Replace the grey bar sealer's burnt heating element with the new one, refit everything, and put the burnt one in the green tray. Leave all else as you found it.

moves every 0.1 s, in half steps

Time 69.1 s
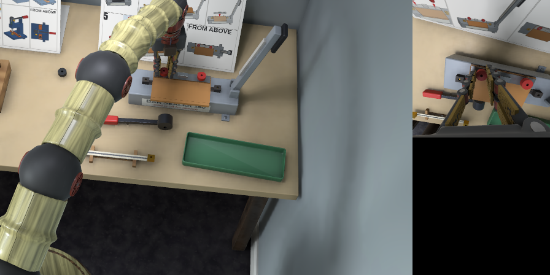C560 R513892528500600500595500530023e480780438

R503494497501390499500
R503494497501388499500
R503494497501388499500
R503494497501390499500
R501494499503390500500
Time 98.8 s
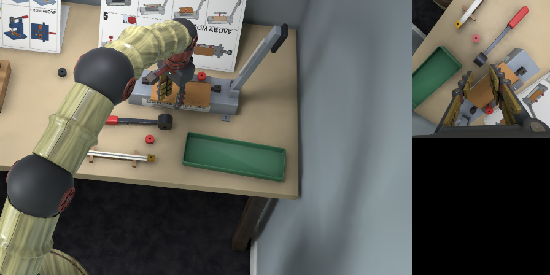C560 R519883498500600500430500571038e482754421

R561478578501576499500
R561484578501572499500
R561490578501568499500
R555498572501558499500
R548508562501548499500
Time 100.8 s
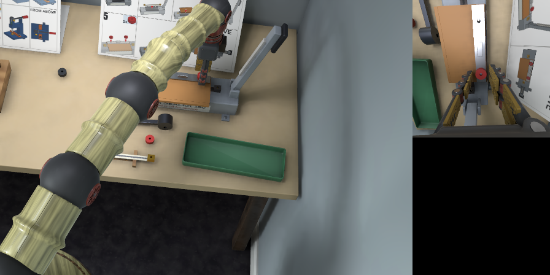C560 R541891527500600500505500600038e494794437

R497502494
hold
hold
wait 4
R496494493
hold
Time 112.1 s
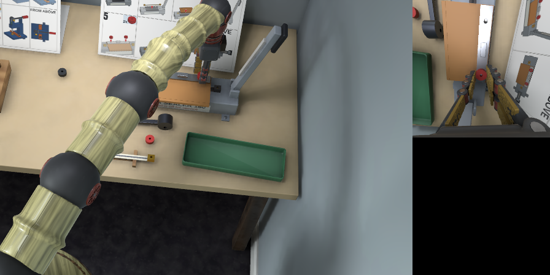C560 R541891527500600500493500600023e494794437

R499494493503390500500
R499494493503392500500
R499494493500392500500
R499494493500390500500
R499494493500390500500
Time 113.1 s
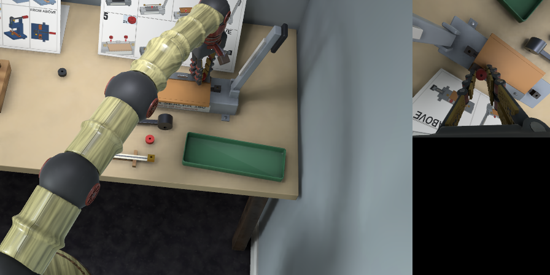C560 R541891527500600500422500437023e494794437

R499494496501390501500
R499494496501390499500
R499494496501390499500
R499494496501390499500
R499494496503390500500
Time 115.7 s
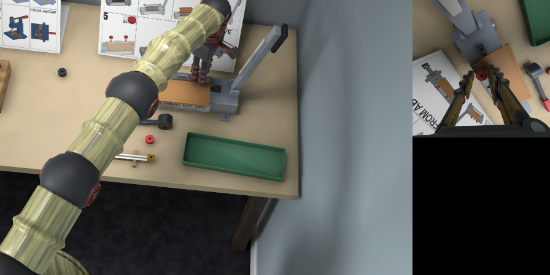C560 R541891527500600500441500420033e494794437

R497494494499608499500
R497496494500608500500
R499494496500610500500
R500496494500610500500
R497496494500610500500
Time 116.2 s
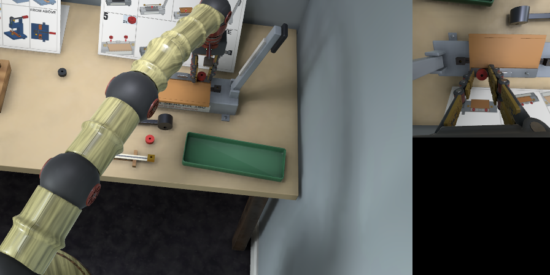C560 R541891527500600500400500500033e494794437

R497496494500610500500
R497494494500610500500
R497494494499610501500
R497494494499610501500
R497496494500608500500
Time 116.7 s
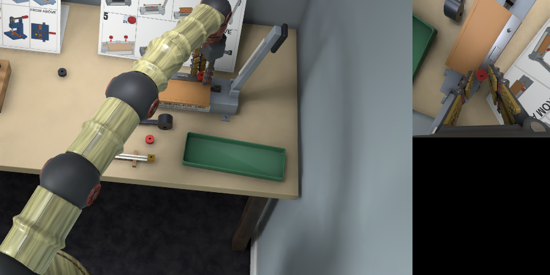C560 R541891527500600500459500591033e494794437

R497496494499608499500
R497494494499610499500
R497496494500610500500
R499496496500610500500
R497496494500610500500
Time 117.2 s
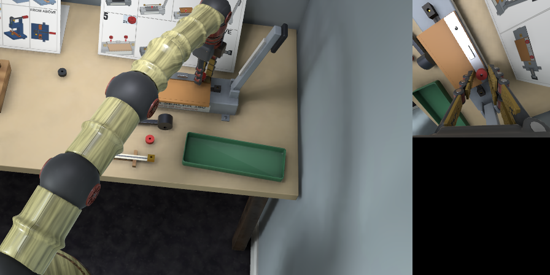C560 R541891527500600500558500582033e494794437

R496494496500610500500
R496494496500608500500
R496496496499608499500
R497496497499610499500
R497496497500602500500
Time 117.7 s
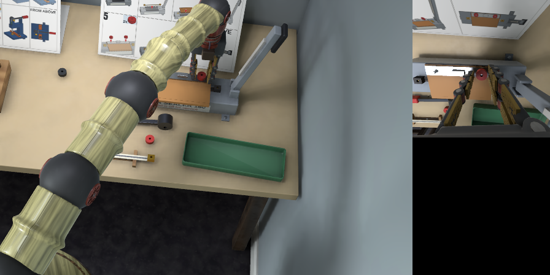C560 R541891527500600500600500493033e494794437

R499496496500564500500
hold
hold
R497494494501500499484
hold
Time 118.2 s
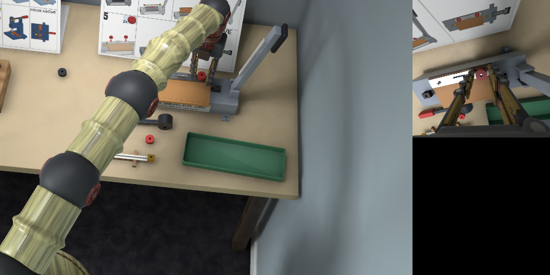C560 R541891527500600500597500474033e494793437

hold
hold
hold
hold
hold
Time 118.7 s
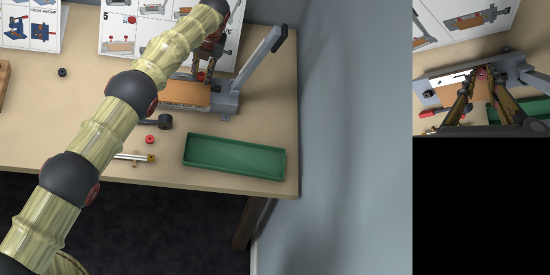C560 R540891527500600500597500474023e494793436

R499496496500500500491
R499496496500492500500
R499496496500454500500
R499496496501412501500
R499496496501394501500
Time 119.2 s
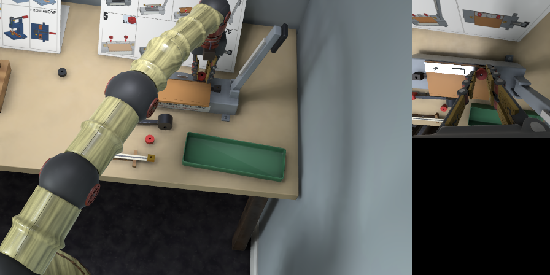C560 R541891527500600500598500518023e494793437

R499496496501390501500
R499496496501390501500
R499496496501390501500
R499496496501390501500
R499496496503390500500
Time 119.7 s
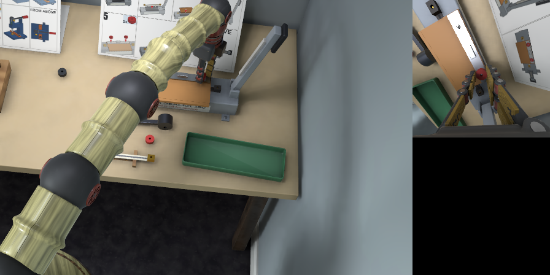C560 R541891527500600500534500594023e494794437

R497496494503390500500
R497496494500390500500
R497496494500390500500
R497496494501390501500
R497496494501390501500
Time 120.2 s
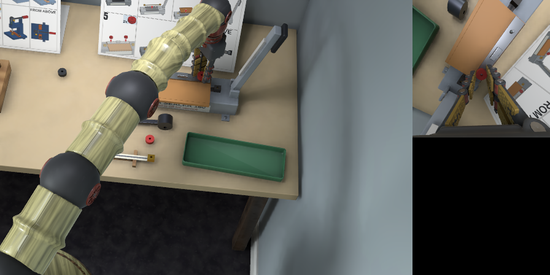C560 R541891527500600500436500577023e494794437

R497496494501390501500
R497496494500390500500
R497496494503390500500
R497496494501392501500
R497496494500392500500
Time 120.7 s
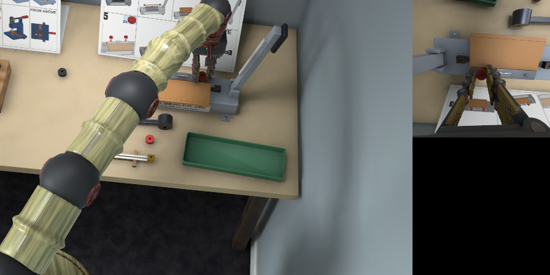C560 R541891527500600500401500484023e494794437

R497496494500390500500
R497496494500390500500
R499496493501390499500
R499496493501390499500
R499496493500390500500
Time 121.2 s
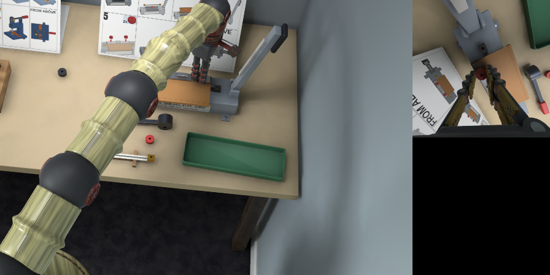C560 R541891527500600500464500407023e494794437

R499496493500390500500
R499496493503390500500
R499496493503390500500
R500496494501390499500
R500496494500398500500
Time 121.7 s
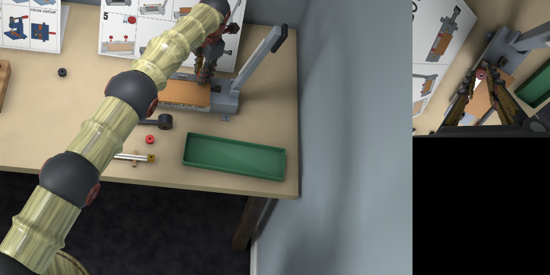C560 R540891527500600500554500416023e494793437

R500496494500436500500
hold
R499496496501496499500
hold
hold
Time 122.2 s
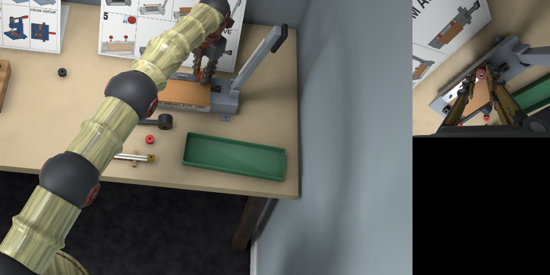C560 R540891527500600500576500435023e494794437

R499496496500502500510
hold
hold
hold
hold
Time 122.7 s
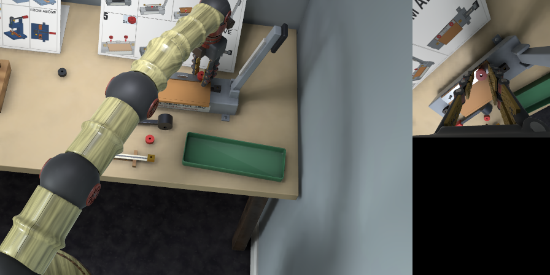C560 R541891527500600500575500434033e494794437

hold
R497494494501508499500
R499496496500546500500
R499494496500586500500
R499498496500606500500
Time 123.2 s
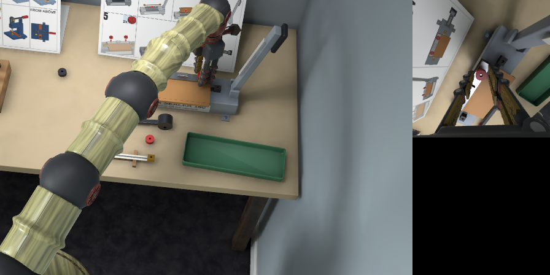C560 R541891527500600500549500413033e494794437

R497494497500610500500
R499496496500610500500
R499494496499610499500
R497496494499610499500
R499496496500610500500
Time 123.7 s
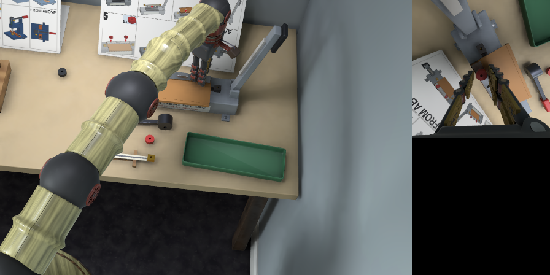C560 R541891527500600500441500419033e494794437

R499496496500610500500
R500494494500610500500
R497494494500610500500
R497494494500610500500
R497496494499610501500
